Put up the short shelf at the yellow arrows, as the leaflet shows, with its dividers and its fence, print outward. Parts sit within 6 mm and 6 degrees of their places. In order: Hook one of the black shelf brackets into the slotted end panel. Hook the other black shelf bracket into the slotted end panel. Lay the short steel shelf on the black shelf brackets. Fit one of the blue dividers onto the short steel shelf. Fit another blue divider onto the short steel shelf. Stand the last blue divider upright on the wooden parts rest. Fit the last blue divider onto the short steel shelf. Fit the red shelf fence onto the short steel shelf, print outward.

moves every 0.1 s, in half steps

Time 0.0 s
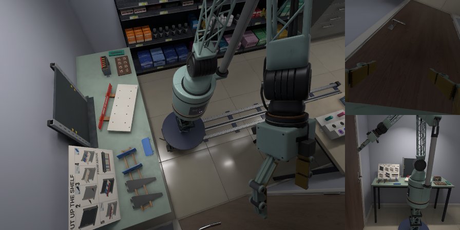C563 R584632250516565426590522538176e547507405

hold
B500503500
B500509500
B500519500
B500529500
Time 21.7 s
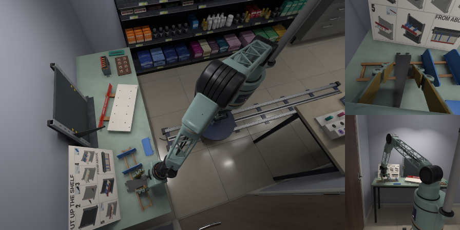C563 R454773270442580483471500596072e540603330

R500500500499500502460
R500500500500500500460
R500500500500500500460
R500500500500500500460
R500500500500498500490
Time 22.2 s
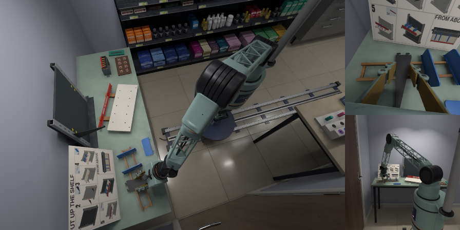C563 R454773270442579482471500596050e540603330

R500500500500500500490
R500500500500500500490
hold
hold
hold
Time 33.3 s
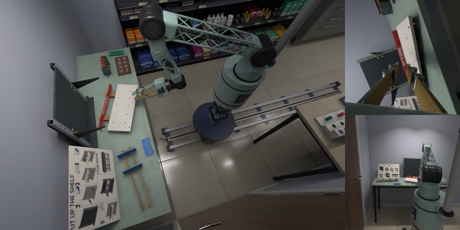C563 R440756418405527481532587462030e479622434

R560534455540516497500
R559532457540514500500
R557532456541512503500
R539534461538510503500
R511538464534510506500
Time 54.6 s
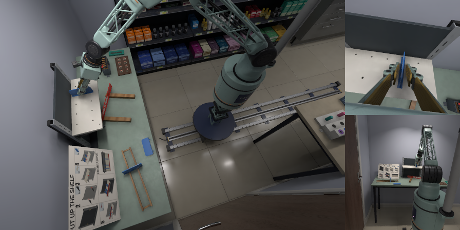C563 R363709398442579481470500595026e505571427

R526470507
R546446511
R563438505
R580452483499500497500
R592478457501500496500
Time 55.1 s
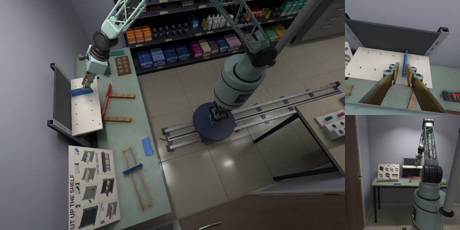C563 R378697397441579481470501595026e517558428

R592508436502500494500
R588522426500498493500
R587530425500498493500
R588532424500498493500
R586532422502496494500
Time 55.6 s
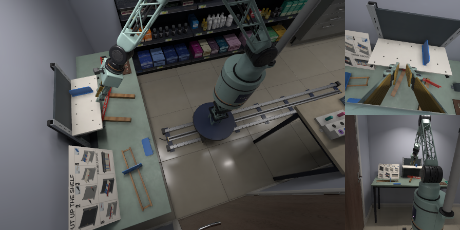C563 R400702378444581481469501595026e527550417

R583534423
R581538424501496496500
R578538420501496496500
R574542419501494496500
R571546417501494496500
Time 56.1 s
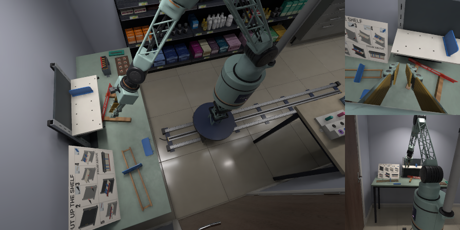C563 R420712358446582480466500594026e532549404

R566548414501494496500
R561548413499494497500
R557552413499494497500
R553554411498494499500
R547558409500494500500
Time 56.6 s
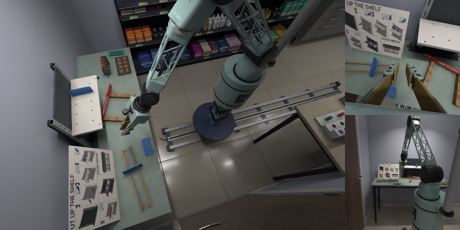C563 R436726336448582478462500593026e534555387

R544560410499494502500
R542560410499494502500
R539562411499494502500
R537564410499494502500
R537564410498494503500
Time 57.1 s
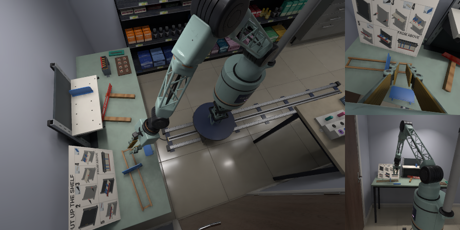C563 R446742312447582477458499591026e534567368

R536560416495494504500
R534556422
R527544436496496502500
R518530454498496503500
R511516479
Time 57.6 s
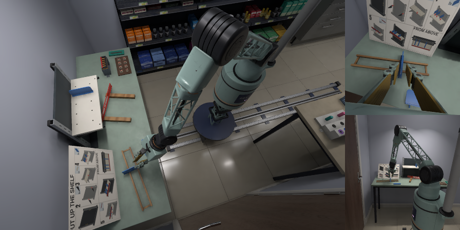C563 R453754297446580474456499590026e535579353

hold
hold
hold
R492510497
R485520493
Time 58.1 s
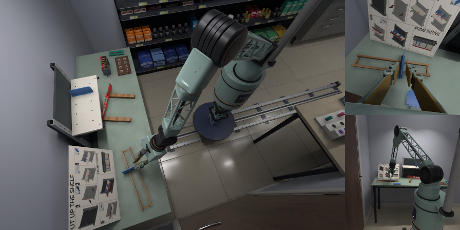C563 R452755296446580473455500590026e535580352

R476534489
R471540486
R468542487
R471542486
R479532489
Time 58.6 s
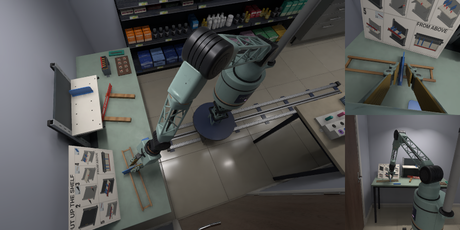C563 R445766292446580474456500590026e529590349

R485524493
R492510495
R497504498
hold
R502500501500500500474
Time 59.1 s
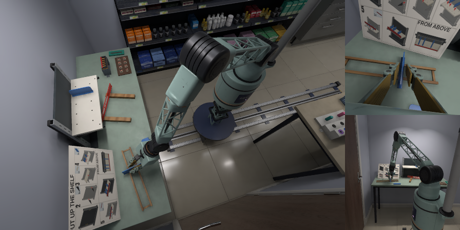C563 R443768292446580473455500590026e527594348

hold
hold
hold
hold
hold
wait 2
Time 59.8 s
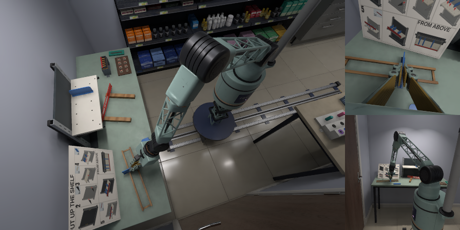C563 R444768292446580473456500590003e527594348

R500482500
R500462500
R498434503
R491416506498500499500
R481404519497500498500
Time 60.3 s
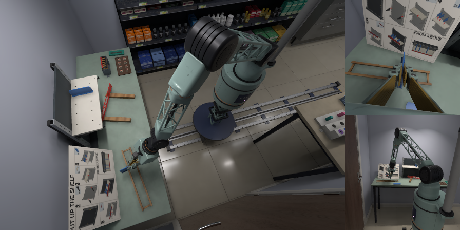C563 R443753292446579473455500589003e530585352

R471402534495502497500
R458408547493502496500
R449416553493502496500
R443424558494504498500
R444426561496504499500
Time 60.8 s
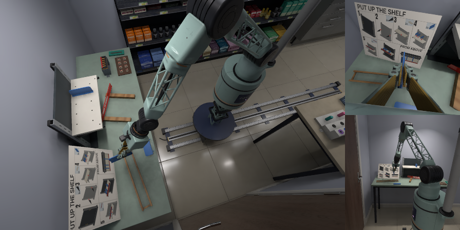C563 R432733304447579470457506590003e531569369

R444426561497504501500
R442426563497504501500
R440428563499504502500
R440430566499506502500
R439436568
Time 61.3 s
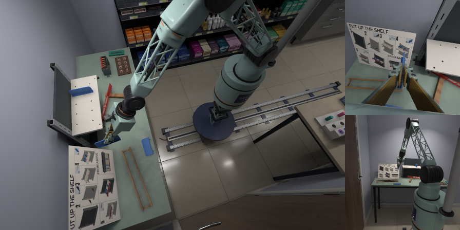C563 R416712321446579470461508592003e531559385

R437440571501504503500
R434442572499504502500
R436446573499504502500
R434450576501506503500
R429450573
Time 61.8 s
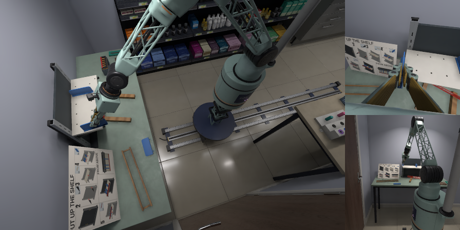C563 R399698340445579472464508593003e528555398

R431456577503506502500
R429462580506506502500
R428466577508508503500
R428478577509508504500
R432510568507508504500
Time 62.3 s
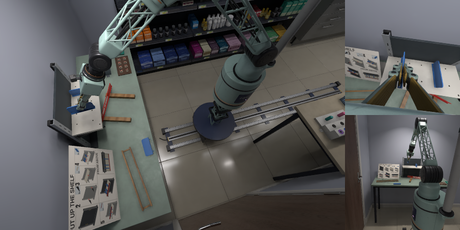C563 R381689359444580479468503595003e523556408

R443544551507506504500
R460566529
R481564511
R493548500
R497534498
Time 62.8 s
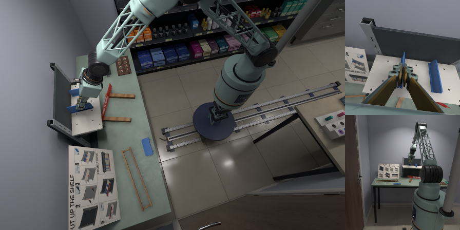C563 R373703365442579482470500595003e514566408

R499518497
hold
hold
hold
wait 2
R500502500
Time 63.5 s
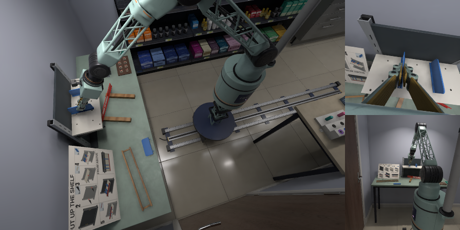C563 R373704364442579482470500595003e513567408

R501506498
R501510498
R500512500
R500512500
R500512500
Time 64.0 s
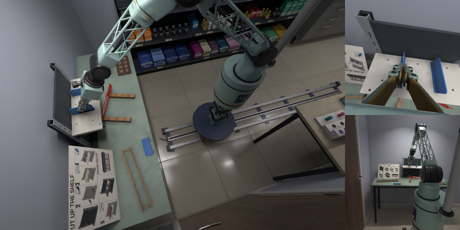C563 R373707364442579482470500595003e512568407

R500512500
R500512500
R500510500
R500506500
hold
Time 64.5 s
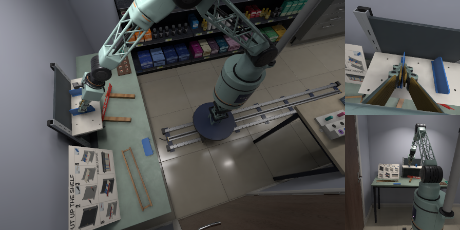C563 R373709364442579482470500595003e511569407

hold
R500500500
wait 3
R500500500500500500520
hold
hold
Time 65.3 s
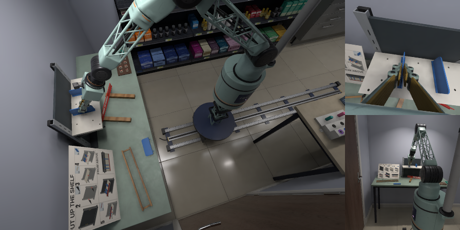C563 R373709364442579482470500595013e511569407

hold
hold
hold
R502498501
R511488502
R524472506
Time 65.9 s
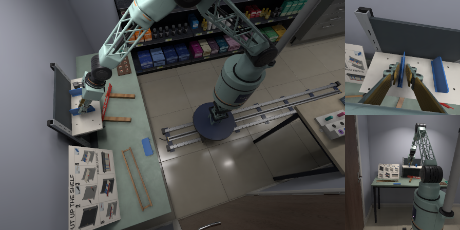C563 R375708365442579482470500595026e512568407

R543450511
R559442512501500496540
R581460500504500483540
R595492486507500471540
R596526474510500463540
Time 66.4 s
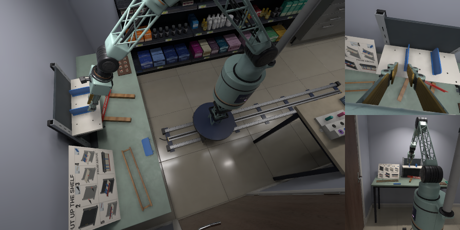C563 R394699364451586484470501595043e523555409

R592544469510500459540
R588554464508500458540
R589558462509500456540
R588556464511500457540
R588556464511498457540
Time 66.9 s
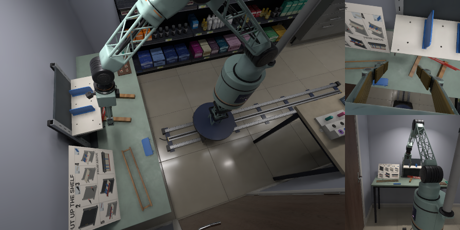C563 R416712356483598492471503596115e521561400

R588554467511498457540
R586554467511498457528
R582556465513498458500
R581558464513498458500
R576560464513496458500
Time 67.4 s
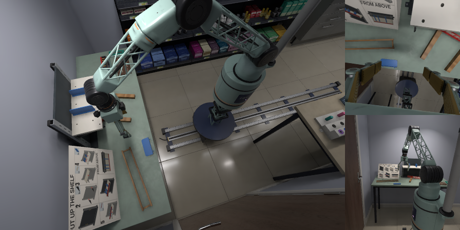C563 R438726347516599502471503596150e514575389

R570566462513496458500
R562574459513498461500
R554580457513498461500
R544582457513496465500
R534584458511496469500
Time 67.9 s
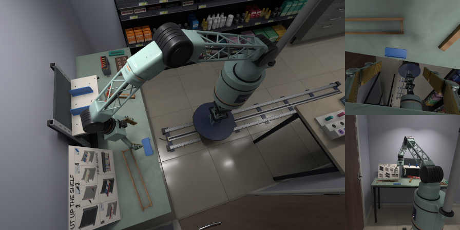C563 R451744336545588515468500595150e503605374

R529582459509498472500
R520580463508498477500
R516576465506498480500
R512564470505498484500
R506550480502500489500
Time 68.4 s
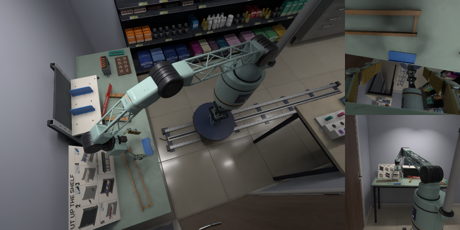C563 R456762328559578522466499594150e496640363

R502528489501500496500
hold
hold
R511516505
R522530507
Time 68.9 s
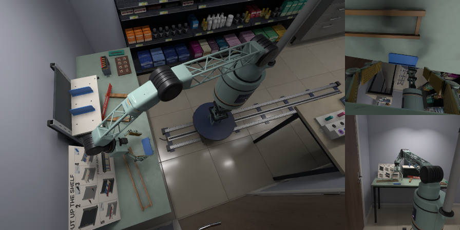C563 R457765327560577522466500594150e496646362

R532544509
R534546510500500500500
R533542512
R523530508
R512514503
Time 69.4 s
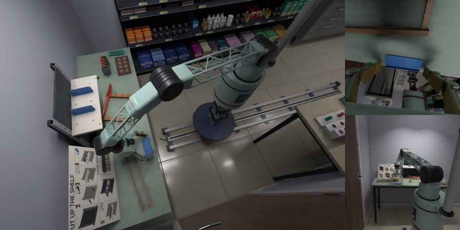C563 R465776330560577522466500594150e497644362

R504506501
R500500500
R500500500500500500460
R500500500500500500460
R500500500500500500460
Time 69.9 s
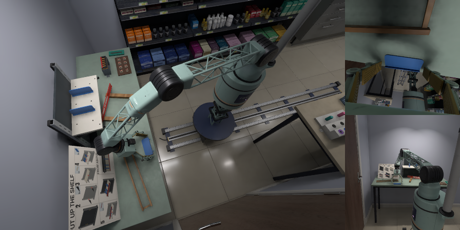C563 R465777330560577522466500594144e497644362

R500500500500500500460
R500500500500500500460
R500500500500500500490
R500500500500500500490
R500500500500500500490
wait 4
R500482500
R498460499
